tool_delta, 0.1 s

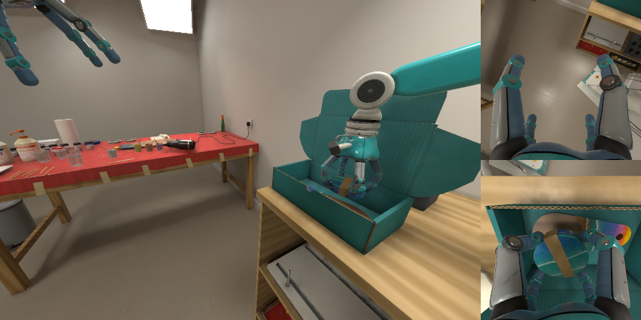R 266 199 355, -1 100 0, 29 0 96, 74, tips 0 -41 123, 42 0 123, 0 46 123, -44 0 123. L -274 -49 293, 20 93 32, 97 -22 5, 126, tips 0 73 123, 73 0 123, 0 -73 123, -73 0 123. Base. Camera 299, 0 35 94, 100 0 0

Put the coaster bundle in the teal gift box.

R501500530500500500486t500514497i471502492m500473494r530502492 L500500500500500500500t500500500i500500500 B500500500
